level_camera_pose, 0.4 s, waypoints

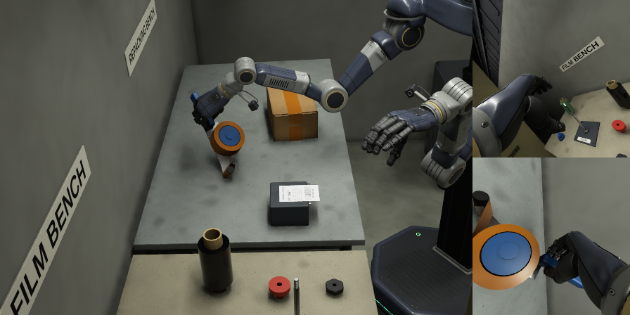R -171 967 1665, -26 82 50, -82 9 -57, 16, tips 12 26 124, 23 57 124, 5 57 125, -12 56 120, -27 55 109. L 266 736 1077, -58 72 -37, 63 69 36, 84, tips 15 3 124, 21 -96 126, 4 -96 125, -13 -97 122, -27 -96 106. Base. Camera 1113, -4 56 83, 100 8 0
R457742666474582550418509443016t500500500i500500500m500500500r500500500l500500500 L566684519442572463563569536084t500500500i500500500m500500500r500500500l500500500 B500500500

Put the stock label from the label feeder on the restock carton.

R456752671488594531413505451001t501536485i497483492m500491496r501495498l498500500 L567684519442572463563569536084i500500499l500499500
